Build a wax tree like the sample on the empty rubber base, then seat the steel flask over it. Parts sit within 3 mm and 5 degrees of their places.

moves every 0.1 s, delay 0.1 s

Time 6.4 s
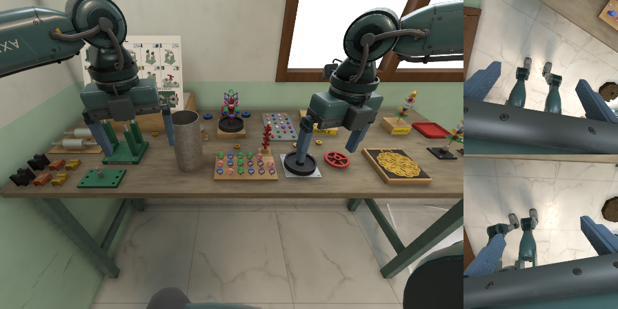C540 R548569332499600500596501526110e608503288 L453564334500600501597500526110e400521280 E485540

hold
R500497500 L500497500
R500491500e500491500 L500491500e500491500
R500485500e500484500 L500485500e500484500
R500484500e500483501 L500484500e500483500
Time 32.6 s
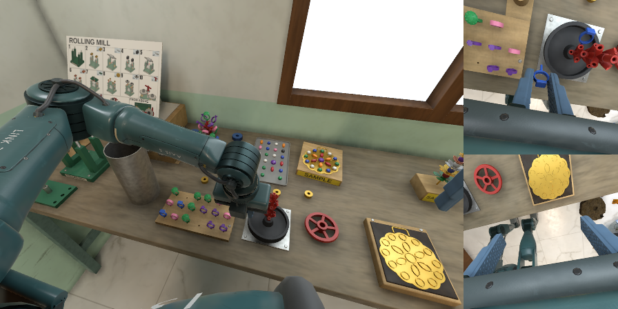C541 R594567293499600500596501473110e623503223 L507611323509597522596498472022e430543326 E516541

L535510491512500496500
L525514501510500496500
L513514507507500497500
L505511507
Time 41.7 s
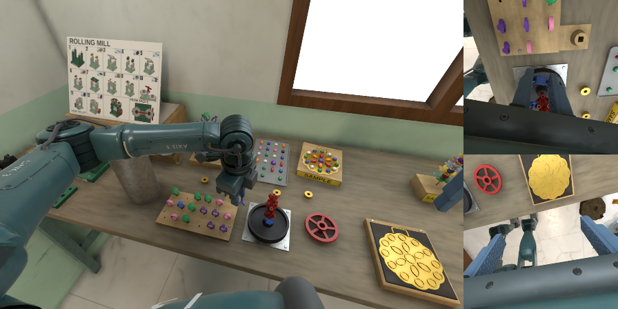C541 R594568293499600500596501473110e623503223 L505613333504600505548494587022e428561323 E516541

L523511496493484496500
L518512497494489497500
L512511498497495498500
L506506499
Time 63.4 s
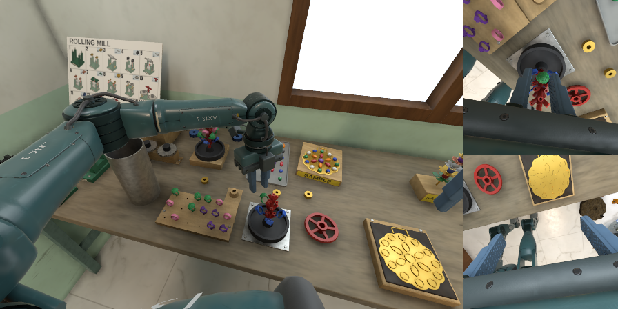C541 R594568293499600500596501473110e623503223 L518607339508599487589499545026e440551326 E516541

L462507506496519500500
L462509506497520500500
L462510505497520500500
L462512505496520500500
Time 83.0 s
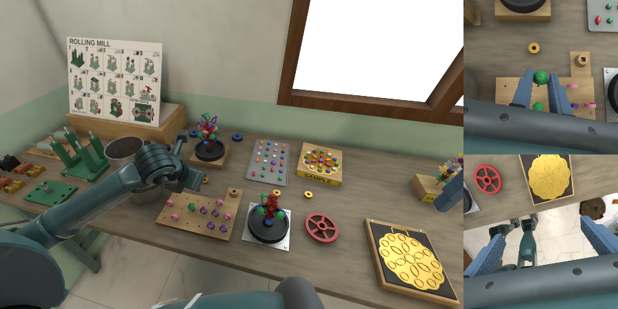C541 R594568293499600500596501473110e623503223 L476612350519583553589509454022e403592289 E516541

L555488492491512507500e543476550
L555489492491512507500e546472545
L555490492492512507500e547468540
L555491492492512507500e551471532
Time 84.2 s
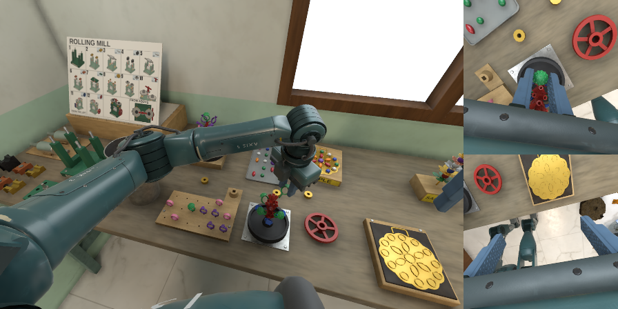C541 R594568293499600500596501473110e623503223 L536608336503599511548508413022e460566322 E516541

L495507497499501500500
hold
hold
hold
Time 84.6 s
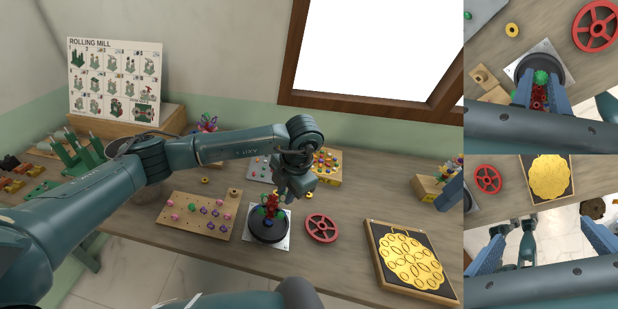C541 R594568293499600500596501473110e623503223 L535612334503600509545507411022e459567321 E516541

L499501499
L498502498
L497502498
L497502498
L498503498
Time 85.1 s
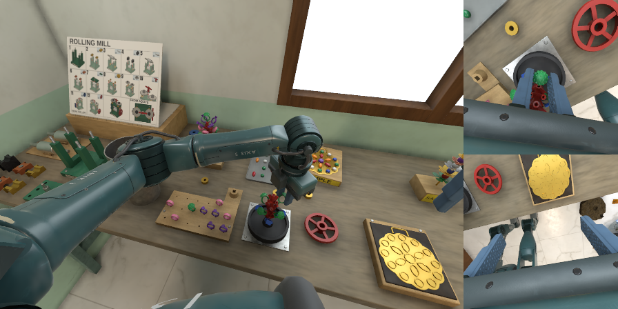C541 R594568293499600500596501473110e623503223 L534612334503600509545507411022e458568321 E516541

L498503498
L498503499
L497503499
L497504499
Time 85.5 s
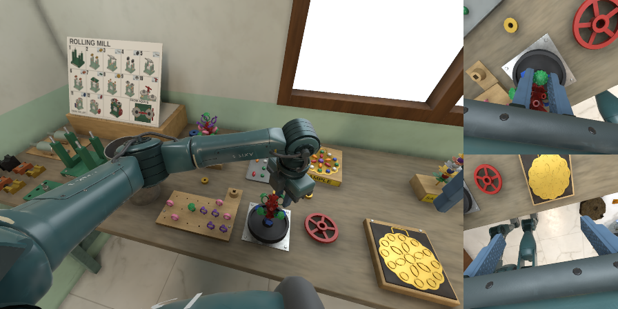C541 R594568293499600500596501473110e623503223 L533614333503600509545507411022e457568321 E516541

L497504499
hold
hold
hold
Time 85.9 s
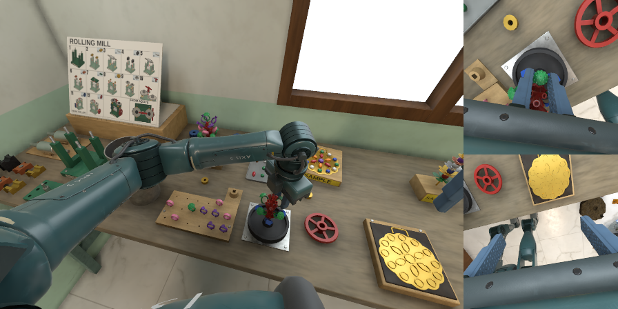C541 R594568293499600500596501473110e623503223 L532615333503600509545507411022e456569321 E516541

L500501499500500500504
hold
L501496501
L504487502
L505480505501497499500e504483506
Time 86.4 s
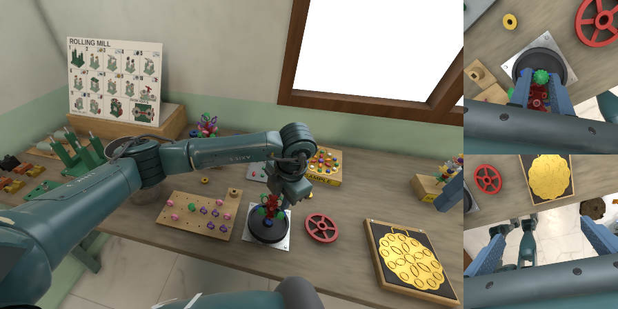C541 R594568293499600500596501473110e623503223 L532615333503600509545507411026e456569321 E516541

L503478508503493497500e498481507
L495481512506488495500
L486487516507486493500
L477494516508484492500
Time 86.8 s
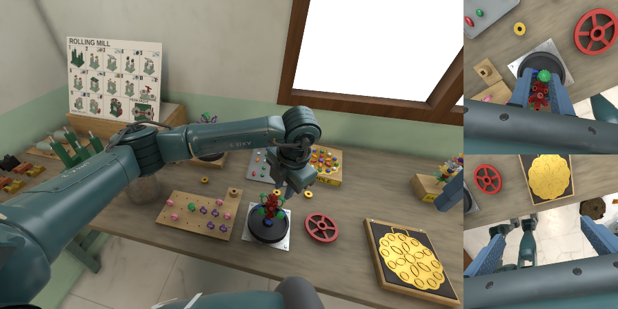C541 R594568293499600500596501473110e623503223 L533606336506599514554509416026e455563324 E516541

L471498513508484492500
L468503506508484492500
L466506500509484492500
L465510494508484492500
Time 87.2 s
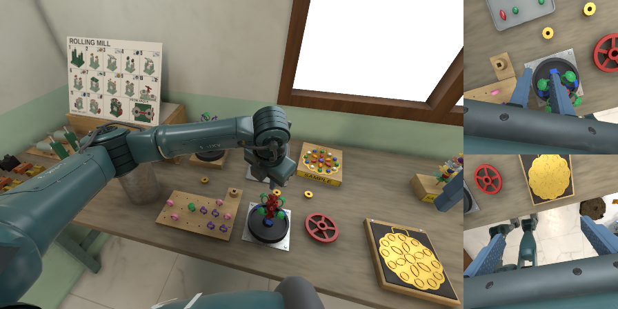C541 R594568293499600500596501473110e623503223 L522605341512595527572510432026e440564323 E516541

L466513490508484492500
L466516488508484492500
L467518486508484492500
L471520487508484492500
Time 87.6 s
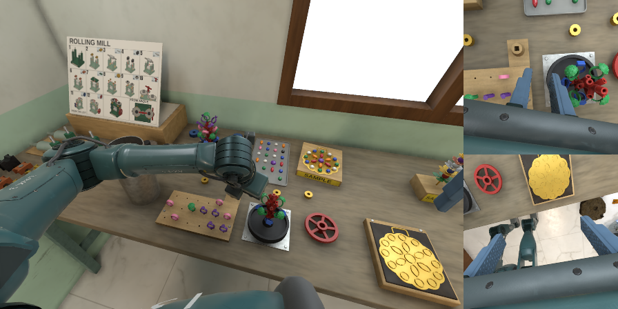C541 R594568293499600500596501473110e623503223 L507610337515589542587508452026e424570318 E516541

L477522489508485492500
L485522493506488494500
L493518496503493497500
L498512499502497499500
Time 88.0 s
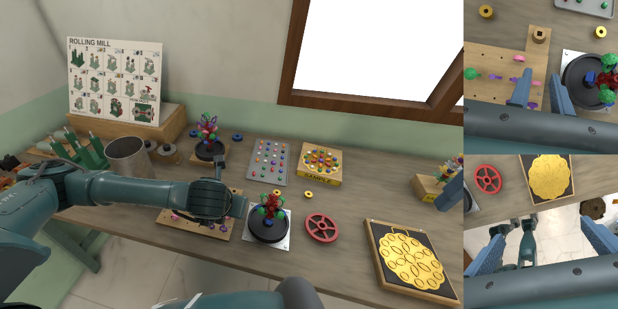C541 R594568293499600500596501473110e623503223 L497619333515582555596502471026e414576311 E516541

hold
hold
L500500500
hold
L500504500499500500500
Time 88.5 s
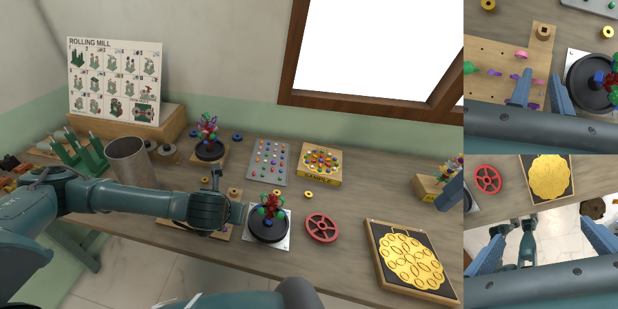C541 R594568293499600500596501473110e623503223 L497622333514581557597502474026e414578310 E516541

L500510500499499500500
L500515500e500508495
L500516500e500509494
L500514500
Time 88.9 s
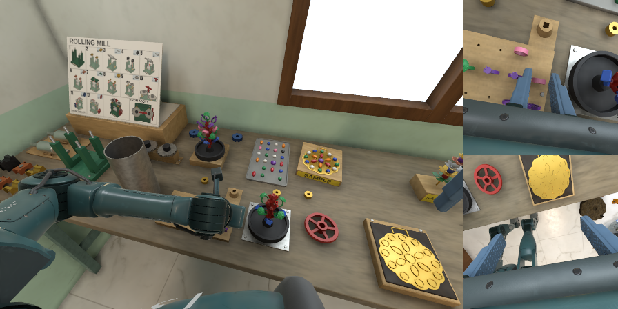C541 R594568293499600500596501473110e623503223 L497626333514582556597501475026e414579309 E516541

L500510500
L500505499
L500502499
hold
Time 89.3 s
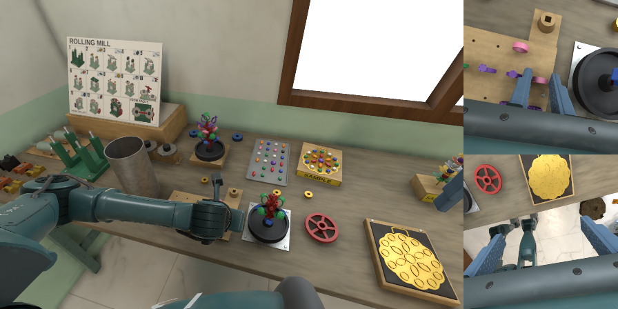C541 R594568293499600500596501473110e623503223 L497630333514582556597501475026e414581308 E516541

L500500500499500500495
hold
L500500501500500500500
hold
hold
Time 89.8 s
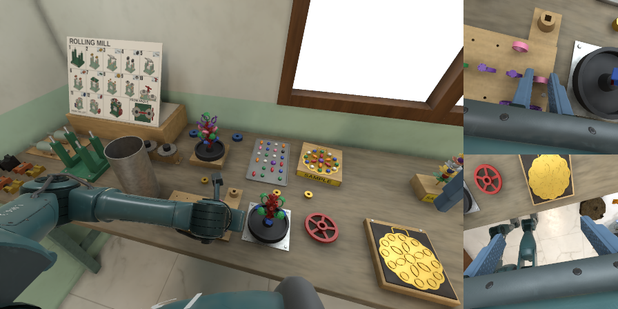C541 R594568293499600500596501473110e623503223 L497630332514582556597501475022e414581308 E516541

hold
L500492500
L500484500
L502478502496500501500
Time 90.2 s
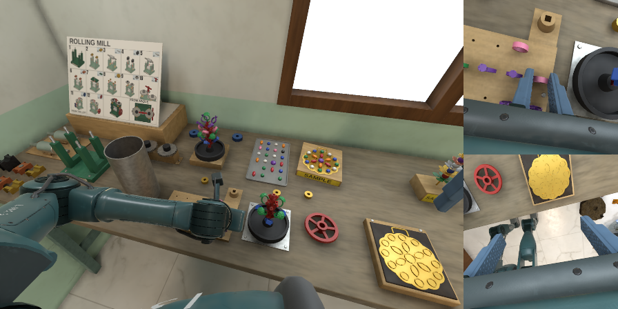C541 R594568293499600500596501473110e623503223 L497629333514582556597501475022e414581308 E516541

L506476504492500502500
L515473507488500503500
L523472510485500504500
L528472513484499504500
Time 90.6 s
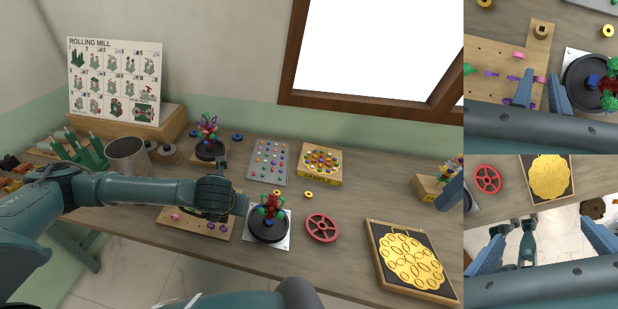C541 R594568293499600500596501473110e623503223 L500619334512587547597501475022e418576313 E516541

L531474514483499504500
L533476513482500504500
L534478512482500504500
L535483509483500504500e546481510
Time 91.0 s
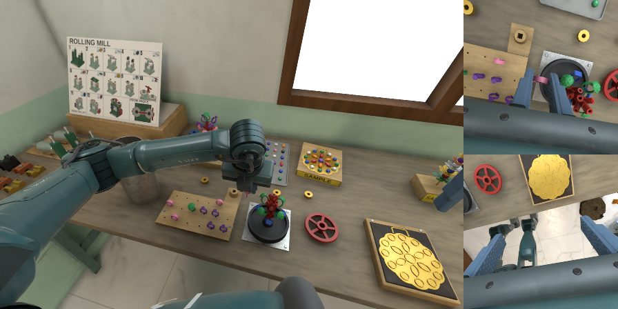C541 R594568293499600500596501473110e623503223 L512608339506597524597500475022e435570321 E516541

L534489505483499504500e545479507
L528498499484499503500e537482504
L520505493485499503500e527487501
L509509491490500502500
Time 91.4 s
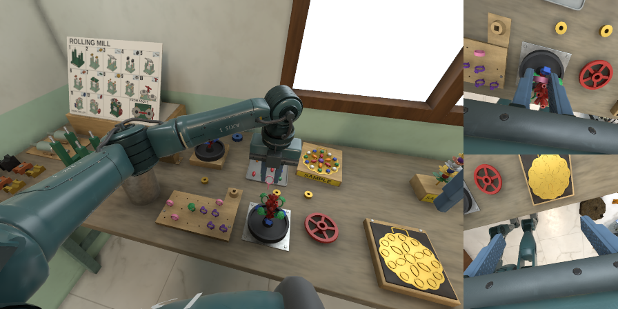C541 R594568293499600500596501473110e623503223 L526603341500600499597499476022e453562324 E516541

L502509493
L498507496
hold
L500500500
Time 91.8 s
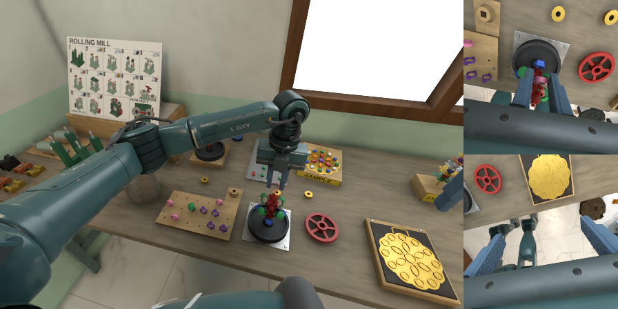C541 R594568293499600500596501473110e623503223 L528606338499599490597499476022e457562324 E516541

hold
hold
L499501499
L499501497
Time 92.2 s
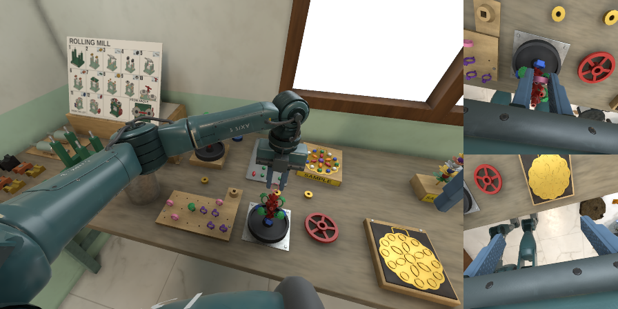C541 R594568293499600500596501473110e623503223 L528606338499600490597499476022e457562324 E516541

L499502497499500501500
L499502497
L499503497500500500500
L499503497
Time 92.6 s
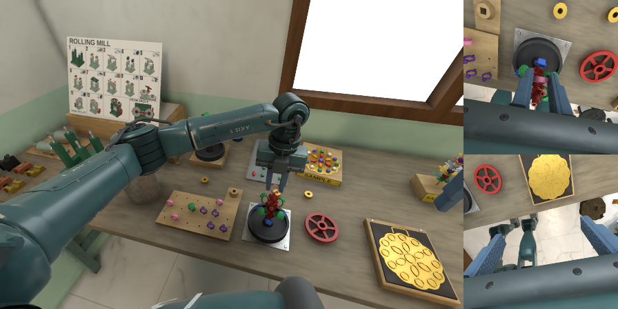C541 R594568293499600500596501473110e623503223 L528607337498599490597500476022e457562323 E516541

L499503497
L499504497
L499504497
L499504497
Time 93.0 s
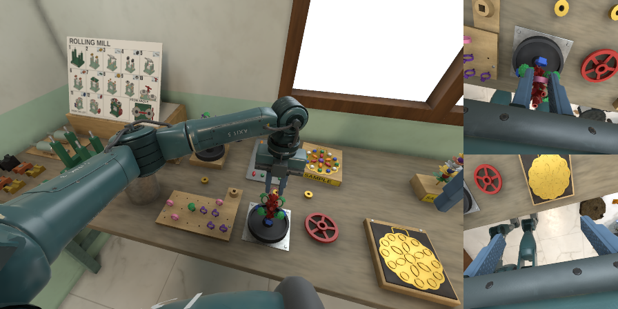C541 R594568293499600500596501473110e623503223 L527608336498599490597499476022e456563323 E516541

hold
hold
hold
L500500500500500500504
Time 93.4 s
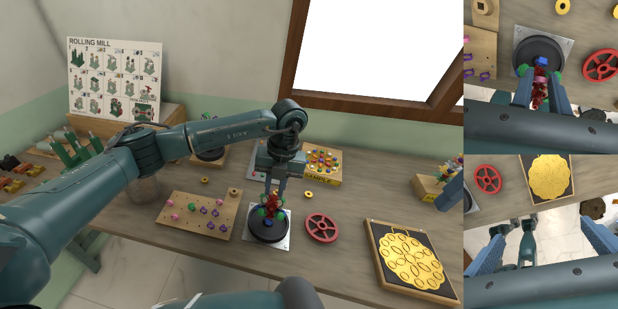C541 R594568293499600500596501473110e623503223 L527609335498599490597499476022e455564323 E516541

hold
hold
hold
L501499501
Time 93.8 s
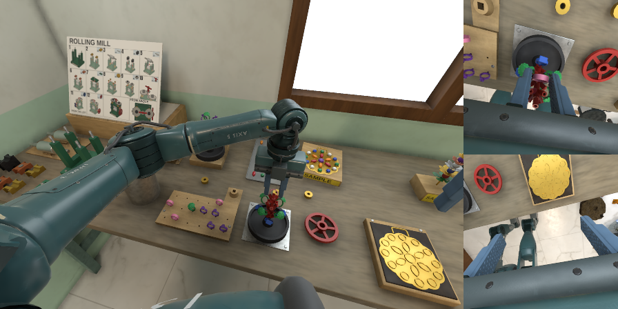C541 R594568293499600500596501473110e623503223 L527609335498599490597499476026e455564323 E516541

L501492504
L501484507
L496481509499500501500e500485504
L489484510497500501500e493482505
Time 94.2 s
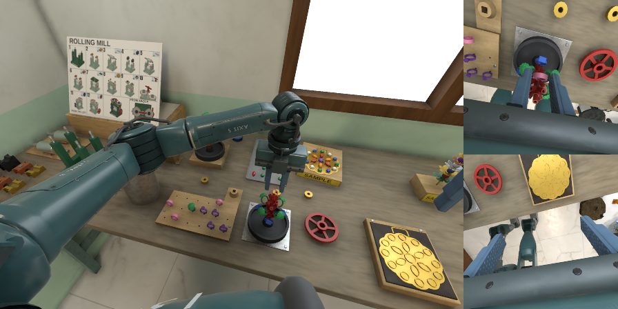C541 R594568293499600500596501473110e623503223 L527605337498599490597499476026e456562324 E516541

L473495510496501501500
L459507508495501501500
L450517505494501502500
L449520504494500502500
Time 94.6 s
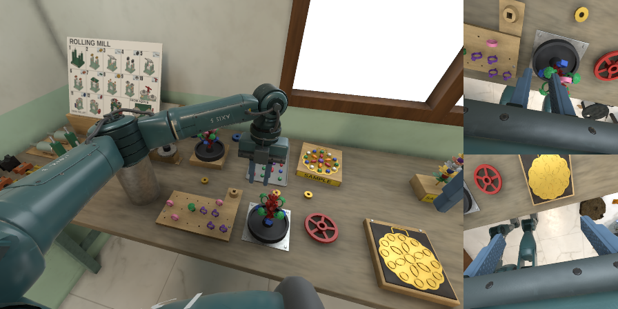C541 R594568293499600500596501473110e623503223 L515604341496599484597499475026e448559325 E516541

L450523503495500502500
L454524503495501501500
L464526502496501501500
L475525501496501501500
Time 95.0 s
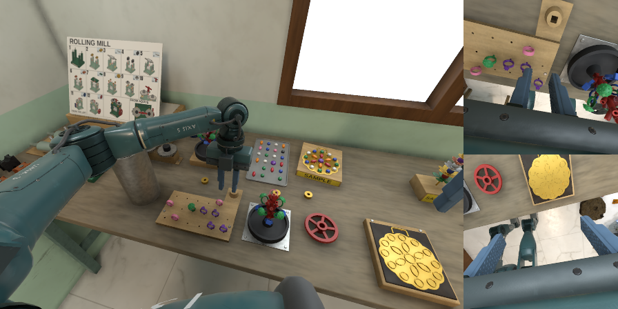C541 R594568293499600500596501473110e623503223 L495614342495597477597499475026e431563323 E516541

L488521500
L496516500499500501500
L500508500
hold
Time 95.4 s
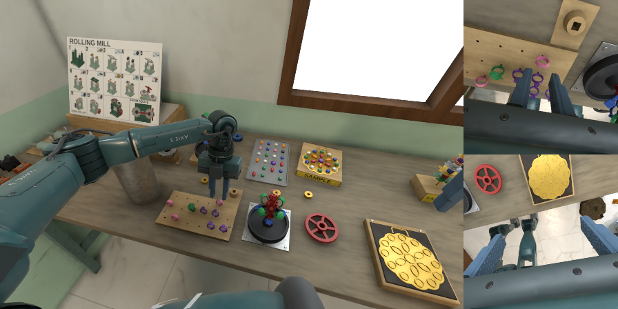C541 R594568293499600500596501473110e623503223 L490622342493596474597500474026e427566321 E516541

hold
L500506500
L500513500
L500517500
L500516500
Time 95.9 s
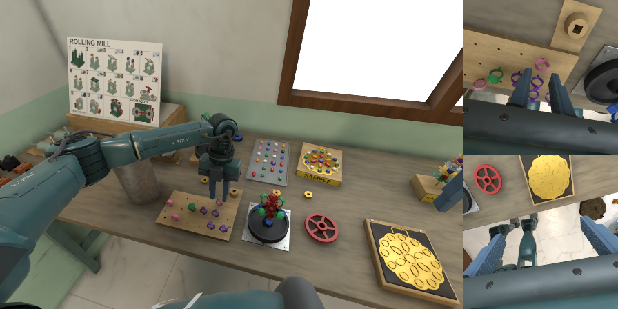C541 R594568293499600500596501473110e623503223 L490625342493596474597500474026e428567320 E516541

L500512500
L500508500
hold
hold
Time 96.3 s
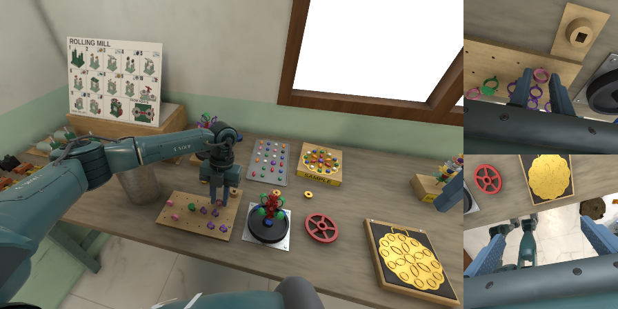C541 R594568293499600500596501473110e623503223 L490630342493596474597500474026e428569320 E516541

L500500500500500500495
hold
hold
hold
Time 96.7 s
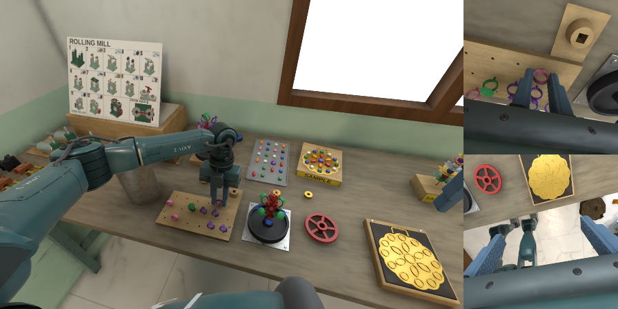C541 R594568293499600500596501473110e623503223 L490630342493596474597500474022e428569320 E516541

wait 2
L500491500
L501483499501500500500
L503476498504500499500
L506474494508500498500
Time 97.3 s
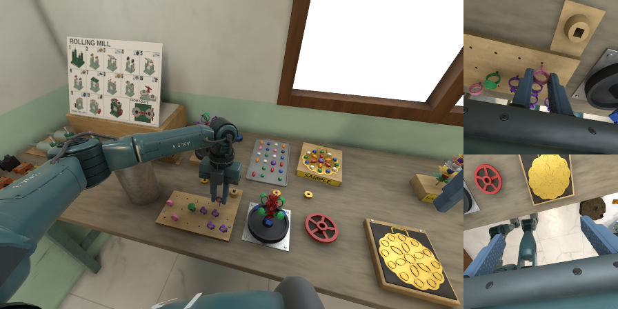C541 R594568293499600500596501473110e623503223 L490626342493597475597500474022e428568320 E516541

L515472487513499497500
L523473479516500496500
L529474474517500496500
L532476471518500496500
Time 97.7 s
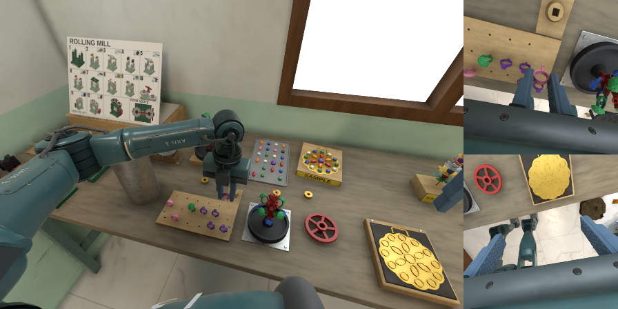C541 R594568293499600500596501473110e623503223 L497614336498600494597501474022e425564321 E516541

L533479470518500495500
L533480471518500495500
L533483474517500495500
L534487477517500496500
